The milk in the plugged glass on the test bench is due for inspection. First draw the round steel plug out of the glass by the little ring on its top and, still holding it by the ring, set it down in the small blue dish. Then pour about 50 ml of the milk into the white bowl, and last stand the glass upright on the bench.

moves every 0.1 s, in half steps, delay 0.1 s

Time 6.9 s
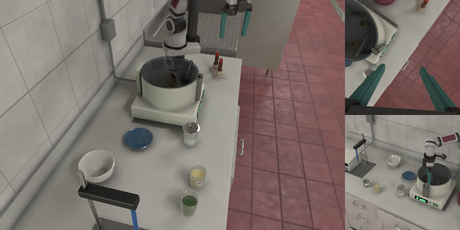C542 R559611490500600500597500525080

hold
R494508491500498500500
R484522477498492499500
R474536461495486495500
R466546447492480494500
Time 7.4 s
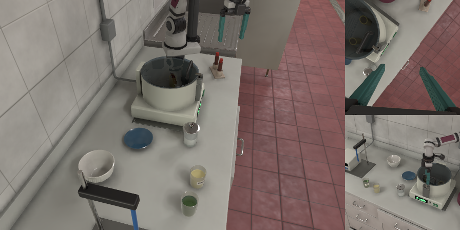C542 R557615487501600499596499529080

R459552438490476494500
R456556435490474494466
R456556435490472494500
R456554435490472494500
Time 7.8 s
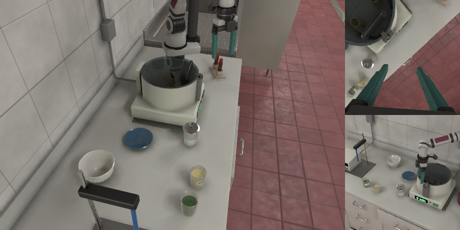C542 R548626474507600495589496546059

R455552435488472493500
R455552435488472493500
R453554436488472493500
R451554436488472493500
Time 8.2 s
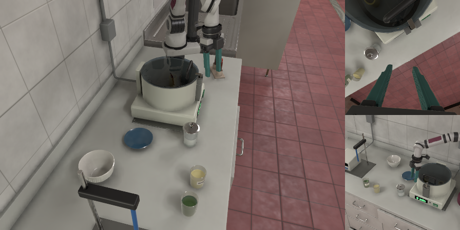C542 R539637460515598490577495563046

R449554439488474493500
R447554439488476493500
R448554441487478491500
R448556441487480491500
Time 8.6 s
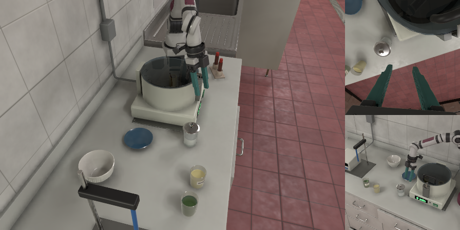C542 R528649447523596486564496577046

R451556444488482493500
R454558448488482493500
R466556457490484492500
R482550471493490496500
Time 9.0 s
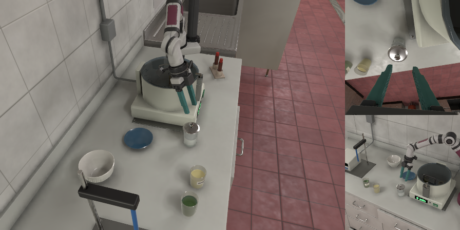C542 R518661436532593483552498585046

R494532485496496499500
R498514492
R501502498498500500500
hold
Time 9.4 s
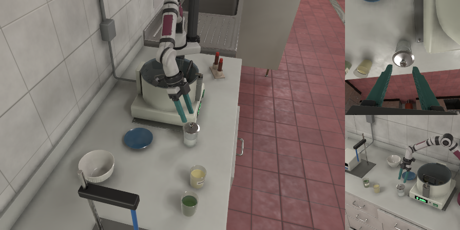C542 R517667433534592482549499587046

R500500500
R503508497
R509520496
R513530495
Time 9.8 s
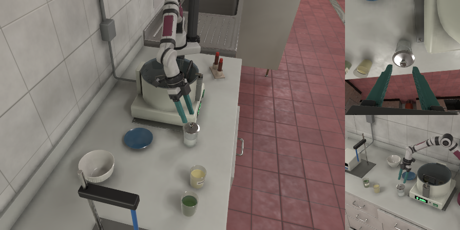C542 R517668433533592481549500587046

R515536494
R513532493
R509526494
R505516497
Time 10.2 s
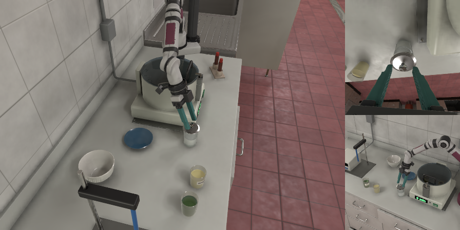C542 R520675431533592482549500587046

hold
hold
R500498500500500500460
R500500500500500500460
R500500500500500500460
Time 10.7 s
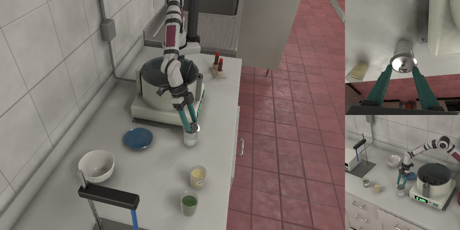C542 R521676431533592481549500587046

R500500500500500500460
R500500500500500500471
hold
hold
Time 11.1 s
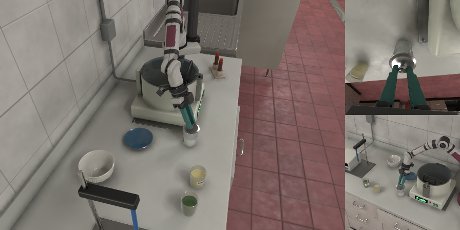C542 R521676431533592481549500587019

hold
R494484500
R484470500
R455474503500496500500
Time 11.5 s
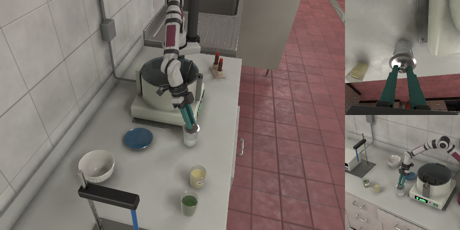C542 R520675431533592481549500587019

R429488504500494500500
R410502502500494500500
R402514502500492500500
R400524503500488500500
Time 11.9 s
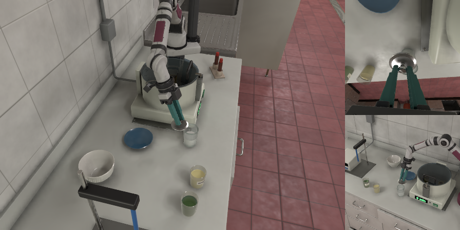C542 R507672432535592482546500589019

R402528502500488502500
R403532502499486502500
R406534503499484502500
R412536502500484502500
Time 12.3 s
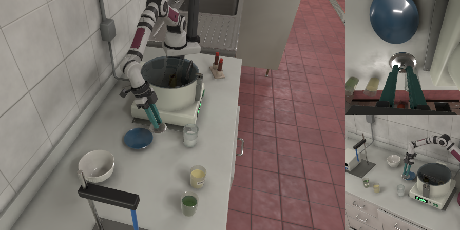C542 R486678432536592486537500593019

R420540502500486502500
R444540500498490500500
R469536500498494500500
R485522500
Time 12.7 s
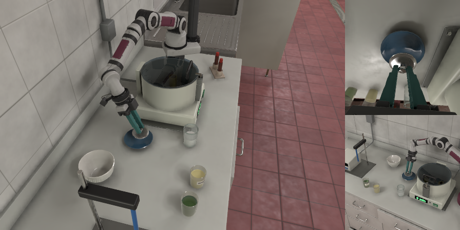C542 R469686433538592490527500596019

hold
hold
hold
hold
R500514500
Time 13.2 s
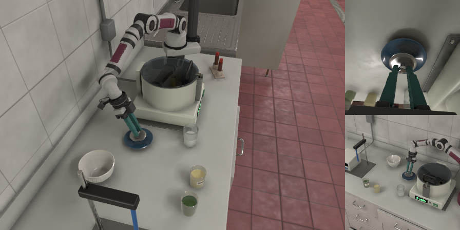C542 R467688433537592490527500596019

R500528500
R500530500
R500524500
R498514500
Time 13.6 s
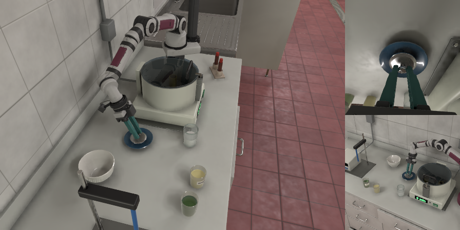C542 R468693433538592490527500596019

R498504500500500502523
hold
hold
hold
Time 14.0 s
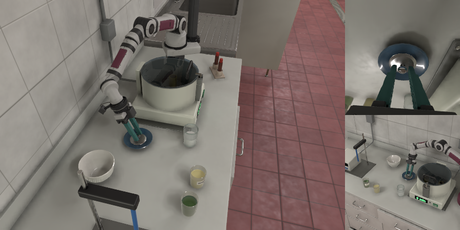C542 R467695433537592490527500596034

hold
hold
R502484500500500498500
R510466499499500496538
R534458497498498490500
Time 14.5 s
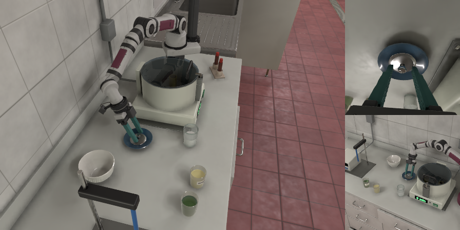C542 R467693433537592490527500596042

R561460497496498483500
R581468496494500477500
R594474495494500475500
R600478495494498475500
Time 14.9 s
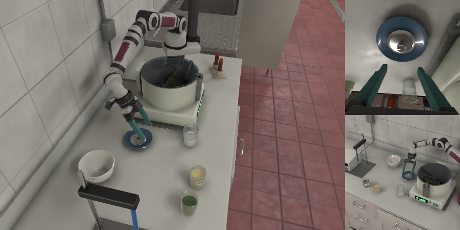C542 R479685432547587487526500597077

R598478498494498475500
R598472498494500475500
R597468498494500475500
R591466500494500475500
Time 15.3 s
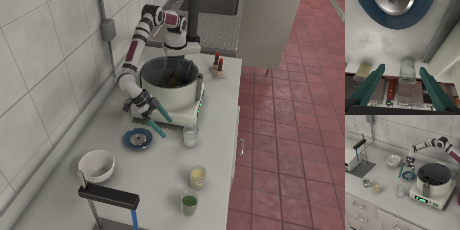C542 R500680431561577483526500597080

R583468502496500476500
R562482501497500480500
R543498499496500483500
R523504500
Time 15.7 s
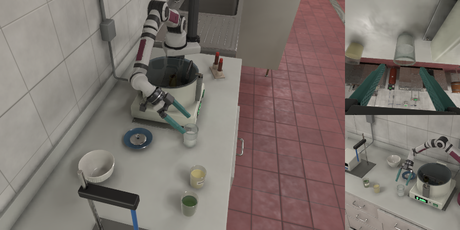C542 R517674431572566481526500597080

hold
hold
R500500500
R500502500
R498512499
